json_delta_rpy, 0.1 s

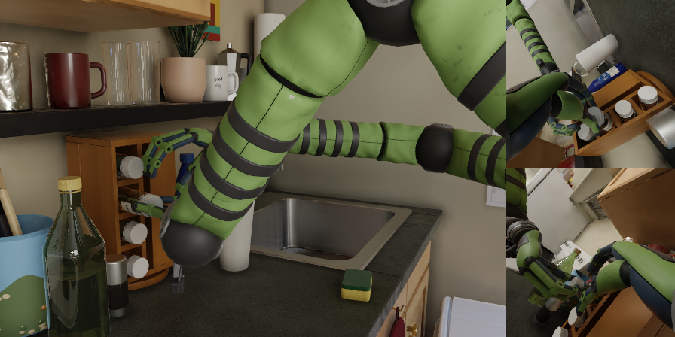R 828 -2 209, 36 64 -68, 15 68 72, 69, tips 15 -1 145, 23 84 143, 6 84 144. L 822 46 181, 98 -21 1, 21 98 7, 36, tips 13 -18 146, 24 -69 144, 7 -68 144. Camera 283 655 388, 48 -86 -17, -87 -49 0

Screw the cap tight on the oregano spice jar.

{"right": {"position": {"x": -9.9, "y": -6.4, "z": 9.3}}, "left": {"position": {"x": 12.6, "y": -2.7, "z": -0.1}, "grip": 0.17}}
